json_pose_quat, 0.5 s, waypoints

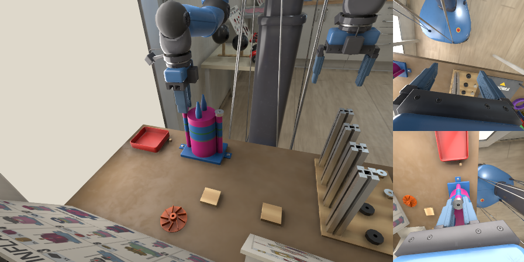R 368 -219 167, 0 0 -100, -100 -9 0, 23. L 213 171 213, 0 0 -100, 0 100 0, 94. Base. Camera 830 22 462, -73 -33 -60, -36 93 -8
{"right": {"position": [0.368, -0.219, 0.167], "rotation": [0.001, -0.739, 0.674, 0.000], "gripper": 0.023}, "left": {"position": [0.213, 0.171, 0.213], "rotation": [0.000, 0.000, -1.000, 0.000], "gripper": 0.094}, "base": [0.000, 0.000, 0.000]}

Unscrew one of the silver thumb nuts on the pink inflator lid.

{"right": {"position": [0.367, -0.220, 0.167], "rotation": [0.001, -0.976, 0.218, 0.001], "gripper": 0.019}, "left": {"position": [0.212, 0.171, 0.213]}}
